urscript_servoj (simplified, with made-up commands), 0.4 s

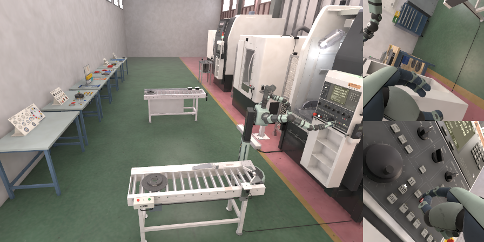R joints 124 41 13 62 -38 19 -44, 748 -398 1297, 90 10 -42, 42 3 91, 0, tips 27 66 79, 24 92 102, 5 33 54, -8 32 49. L joints 136 55 39 100 30 -43 -120, 494 226 1122, 19 -8 -98, -1 100 -8, 34, tips 13 -16 104, 19 -62 105, 5 -62 106, -8 -34 55. Torso joints 827. Base. Camera -651 -2785 2307, -13 90 -41, 99 15 1
right: servoj([2.1705, 0.7105, 0.2202, 1.0818, -0.6570, 0.3241, -0.7760])
right: rq_move(255)
right: set_thumb([0.027, 0.066, 0.079])
right: set_index([0.024, 0.092, 0.102])
right: set_middle([0.005, 0.033, 0.054])
right: set_ring([-0.008, 0.032, 0.049])
left: servoj([2.3773, 0.9521, 0.6882, 1.7475, 0.5180, -0.7505, -2.0909])
left: rq_move(149)
left: set_thumb([0.013, -0.016, 0.104])
left: set_index([0.019, -0.062, 0.105])
left: set_middle([0.005, -0.062, 0.106])
left: set_ring([-0.008, -0.034, 0.055])
set_torso([0.827])
set_base([0.000, 0.000, 0.0000])

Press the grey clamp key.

right: servoj([2.0796, 0.6555, 0.2667, 0.9387, -0.6247, 0.2985, -0.7084])
right: set_thumb([0.027, 0.066, 0.080])
right: set_index([0.024, 0.093, 0.102])
left: rq_move(148)
left: set_middle([0.005, -0.063, 0.105])
set_base([0.000, 0.000, 0.0001])
